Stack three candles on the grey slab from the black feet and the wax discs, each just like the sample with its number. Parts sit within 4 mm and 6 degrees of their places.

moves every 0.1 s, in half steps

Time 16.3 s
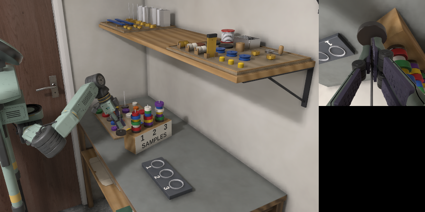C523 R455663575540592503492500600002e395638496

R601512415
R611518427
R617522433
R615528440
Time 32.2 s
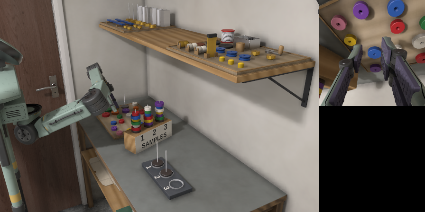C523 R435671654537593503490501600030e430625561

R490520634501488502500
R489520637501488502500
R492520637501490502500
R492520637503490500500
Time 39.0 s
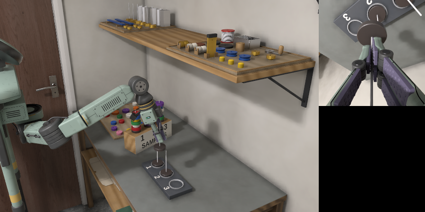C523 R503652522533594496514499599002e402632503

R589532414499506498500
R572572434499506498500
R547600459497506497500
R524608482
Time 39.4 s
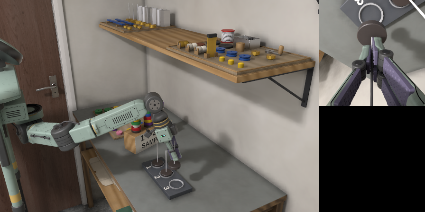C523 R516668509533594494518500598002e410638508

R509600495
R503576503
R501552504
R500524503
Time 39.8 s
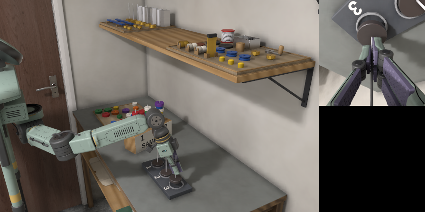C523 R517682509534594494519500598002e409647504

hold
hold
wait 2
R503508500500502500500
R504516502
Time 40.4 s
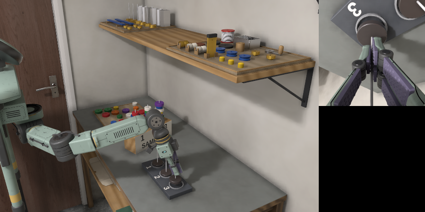C523 R517683509534594494519500598002e409647503

R504522502
R501520502
R500514500
R499510498498500501517
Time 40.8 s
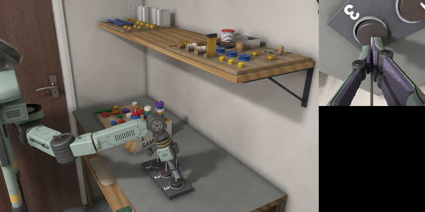C523 R517687510534594494520500598002e409649503

hold
hold
hold
hold
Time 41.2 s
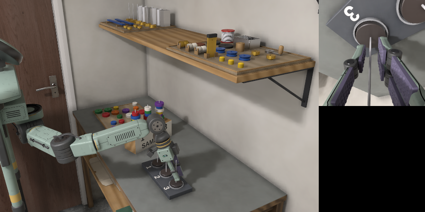C523 R517688510534594493519500598023e409649503

hold
hold
hold
R480492504
R455484510
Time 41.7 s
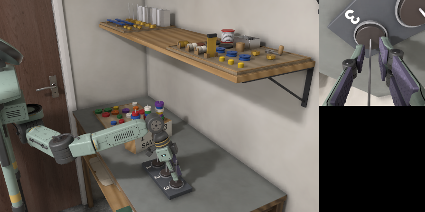C523 R514687510533594493519501598023e408649502

R422472517e442496452
R397464529501500502537
R385460547
R388462563
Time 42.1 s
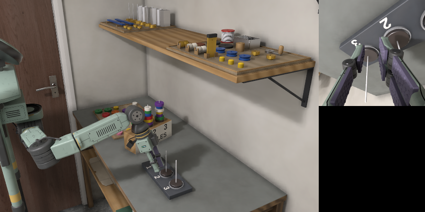C523 R494679518534594493520500598023e394647492

R392464581
R398468589
R404472597
R405472601
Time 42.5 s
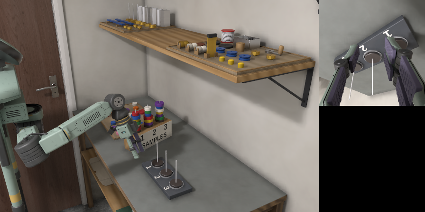C523 R473673536534594493520500598045e384642488

R406472606
R408472604
R413474608
R417476612
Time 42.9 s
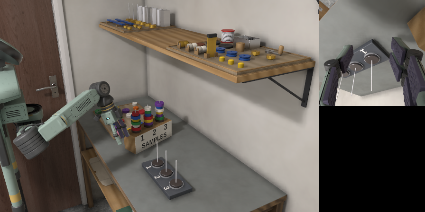C523 R454667558534594493520500598060e384635490

R427482620
R438486626
R451490633e579458572
R462496639e600476590
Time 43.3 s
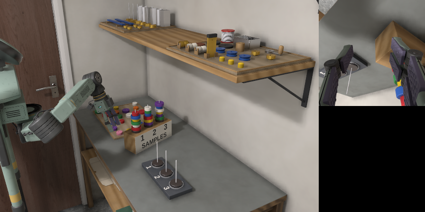C523 R442664584533594493520501598060e395625501

R478504642e599476605
R495510640e589474614
R511512637e590496621
R522518635e582508625
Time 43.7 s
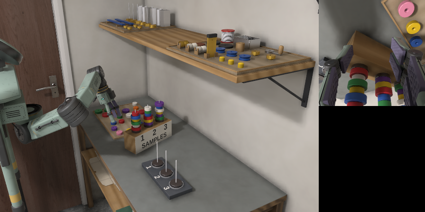C523 R442667613532594493520501598060e415621525

R532526637
R539526633
R544526632503498500500
R546528632
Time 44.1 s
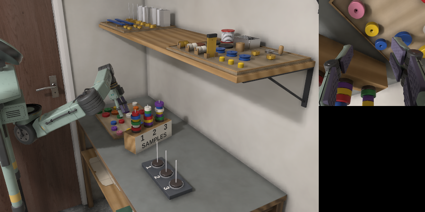C523 R450672641531595492520501598060e427622552

R547528629
R547528629
R546530632
R548530631
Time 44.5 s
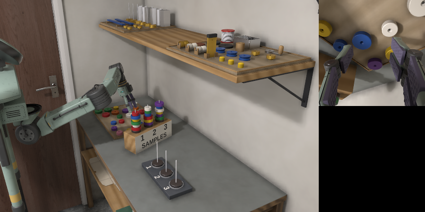C523 R459678668531595492520502598060e430627580

R548528628
R547526626
R542524618
R537522600
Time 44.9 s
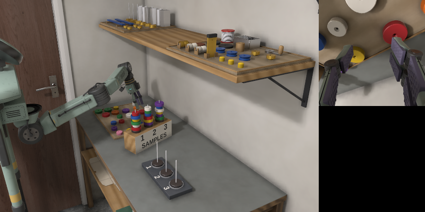C523 R468684693531595492520502598060e424635609

R529516573
R521510548503500497500
R513504524
hold
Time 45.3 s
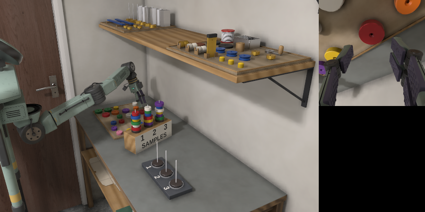C523 R471686702531595493520501598060e415640625

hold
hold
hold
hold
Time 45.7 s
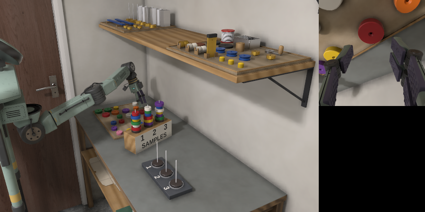C523 R471686702532595494520500598060e415640624

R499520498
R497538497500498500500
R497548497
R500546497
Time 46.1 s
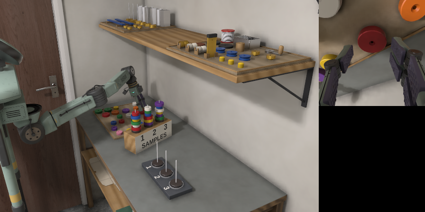C523 R471693701532595494519500598060e418642622

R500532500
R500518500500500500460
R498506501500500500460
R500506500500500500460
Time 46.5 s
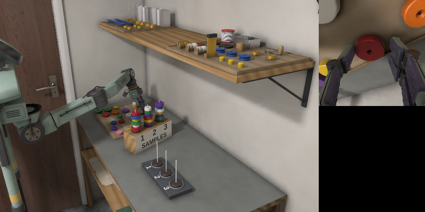C523 R471696701532594493519500598052e419644621

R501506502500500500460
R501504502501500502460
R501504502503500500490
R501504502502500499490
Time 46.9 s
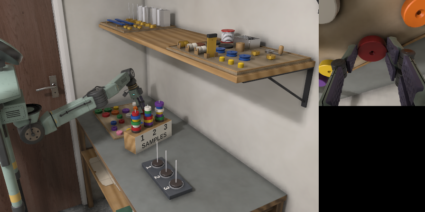C523 R471696701532594494519500598046e419644621

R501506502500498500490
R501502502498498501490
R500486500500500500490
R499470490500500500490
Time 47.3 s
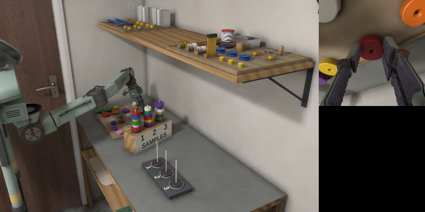C523 R471694701533594494519500598035e418643621

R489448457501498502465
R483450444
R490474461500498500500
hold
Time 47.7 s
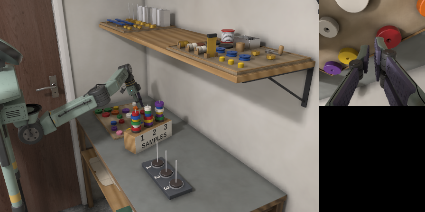C523 R469686693533594495517499599004e424637610

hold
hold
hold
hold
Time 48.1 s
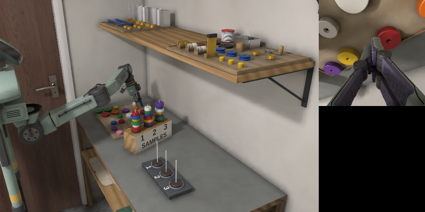C523 R468686693532594495517500599000e424637610

R510500518500502500540
R519498531500504500540
R522498537498502501540
R519500531500502500540
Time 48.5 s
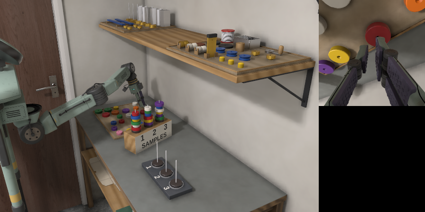C523 R472686699531595494519500598016e419639619

R513500518500500497540
R507500508500500497540
hold
R500500500
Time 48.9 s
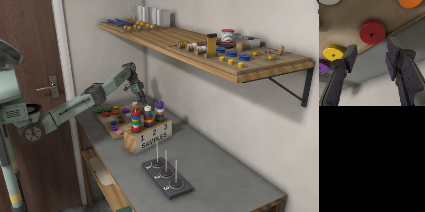C523 R473686701532595494519500598052e416640623

hold
hold
R500518500
R500536500
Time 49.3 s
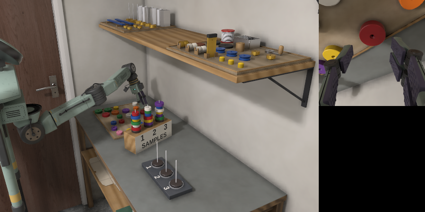C523 R473688701532594494519500598060e416641623

R500550500
R500544503
R498530501
R500516500500500500460
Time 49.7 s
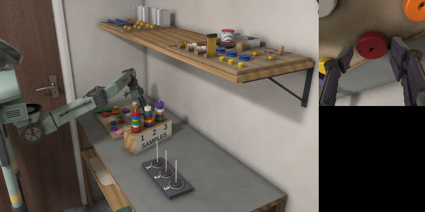C523 R473696701532594494519500598060e418644622

R502506499500500500460
R502502499500500500460
R500500500500500500460
R500500500500500500460
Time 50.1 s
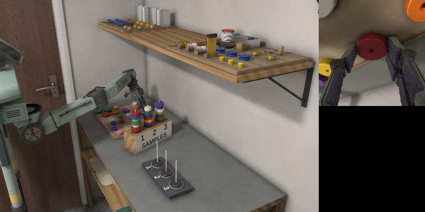C523 R473697701532594494519500598049e419645621

R500500500500500500490
R500500500500500500490
R500500500500500500490
R500496500
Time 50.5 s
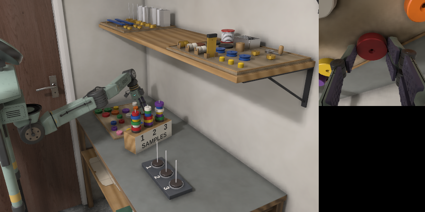C523 R473697701532594494519500598048e419645621

R500480500
R498460494
R488446462501498502500
R478444423500496500500
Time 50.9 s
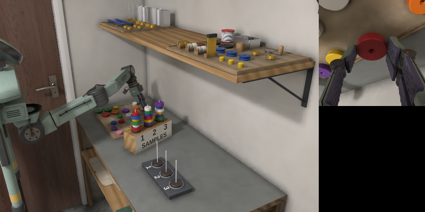C523 R472688696533594494518500598048e420640617

R470450393500494500500
R465462381500492503500
R464470377498492504500
R463474376497492503500
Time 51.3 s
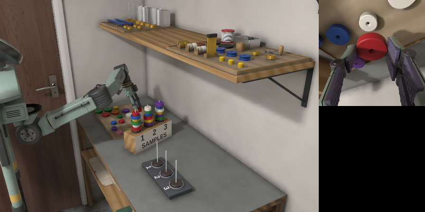C523 R465680672534594497512499599048e430630588

R462474374497490503500e512482368
R462474371497490503500e510506369
R465474371498490504500e500508370
R465476374498490504500e484500373
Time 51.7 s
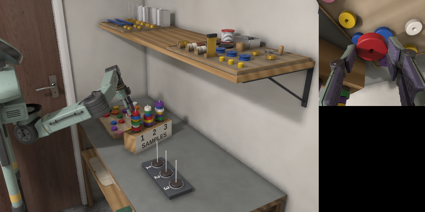C523 R457675646533594499504499600048e431628560

R463474373498488501500
R463474376498488501500
R464474377497488503500
R466474373497486503500
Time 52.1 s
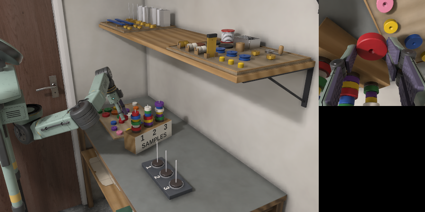C523 R449669620533594502495500600048e423628533

R469474373498486501500e433510378
R473474369498486501500e424518380
R484476373498488501500
R496478371498488501500e415534399
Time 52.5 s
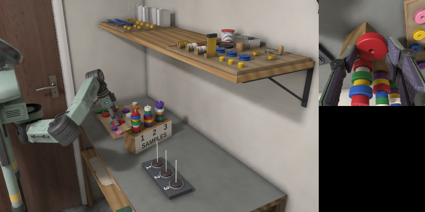C523 R445664593533594506485499599048e408633508

R514478371498488501500e405520413
R535480376498488501500e408506431
R563484392498488501500e442512458
R587490405498490501500
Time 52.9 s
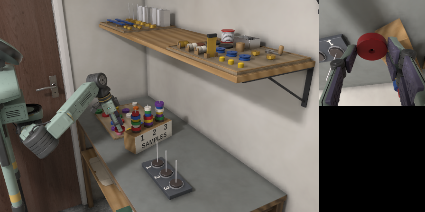C523 R454660569531595508476500597048e391636493

R606496424500490500500
R616498438499490498500
R619498444497492497500
R616498447497494497500
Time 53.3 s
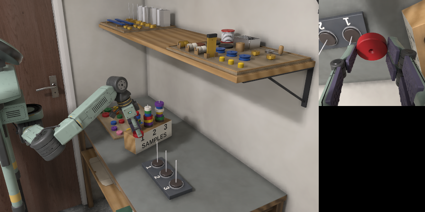C523 R477660555530595510470500595048e396640495

R605500453500494497500
R592500459500496497500
R567500471
R542498482
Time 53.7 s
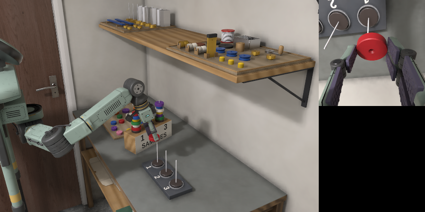C523 R494660547530595511467499595048e404641501

R522500492
hold
R501500502
hold
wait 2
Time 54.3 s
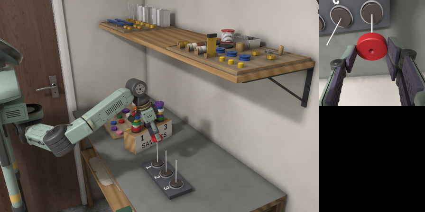C523 R496660547531595511468500595048e405640502

hold
hold
R500500503
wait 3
R502508499
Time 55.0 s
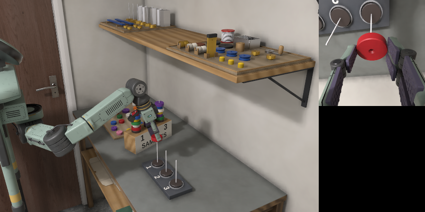C523 R496660547531595511468500595048e405640502

R503516497500498500500
R503522497
R502524499
R500536500
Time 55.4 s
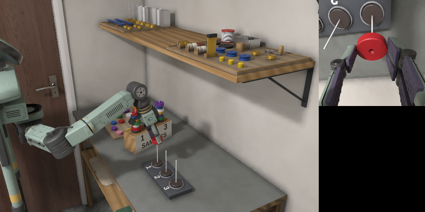C523 R496664547531595511467500594048e405643501

R497550500
R499562498
R500568500
R500572500
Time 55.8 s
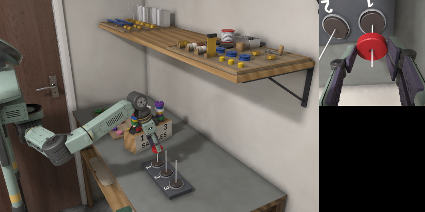C523 R496676547531595511467500594048e403649499

R500568500
R500560500
R500546500
R500528500
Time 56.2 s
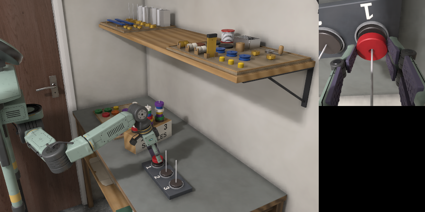C523 R496688547531595511467500594048e402656497

R499510498500500500510
hold
R500500500
hold
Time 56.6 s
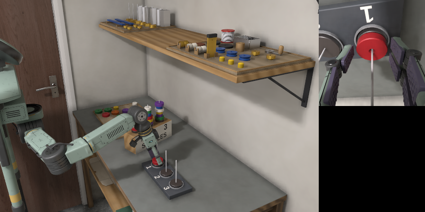C523 R496690547531595511467500594058e402657496

hold
hold
R485488495
R465476493
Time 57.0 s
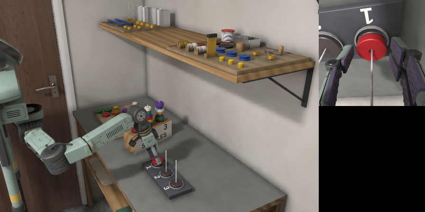C523 R494688546531595511467500594058e401656496

R437458504500502500500
R415448524498504501503
R403446545498506504503
R397446561498508504500
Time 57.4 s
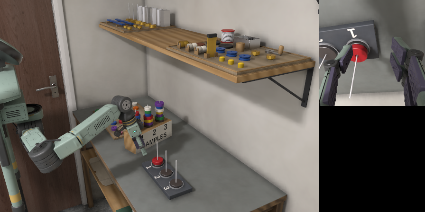C523 R477678552530595509470501595061e394651492

R399450570500510506500
R402454573500510506500
R407458582500512506500
R415464591500512506500
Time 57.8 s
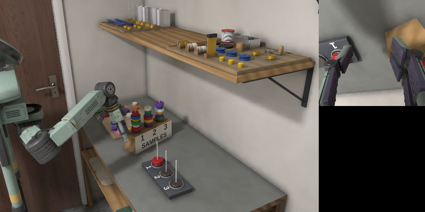C523 R457669568529596506478501598061e392642492

R425472605501514507500
R436480615499514508500
R451490623499514508500
R460500628501514507500
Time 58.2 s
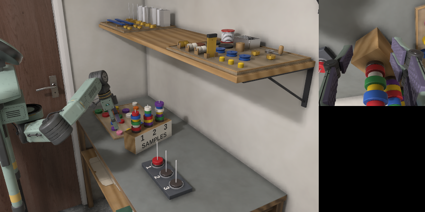C523 R444665592525597502488501599061e402629505

R474508629501514507500
R483514632501516507500e583484613
R491518630502516506500e580500619
R495524632502514506500e567498622
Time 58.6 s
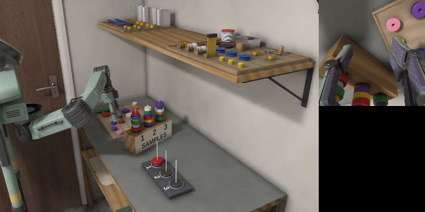C523 R441668619520598499500501600061e418624528

R501524632501514504500e562514629
R503526631501514504500e555526630
R504528629501514504500e540522627
R503526631503516503500
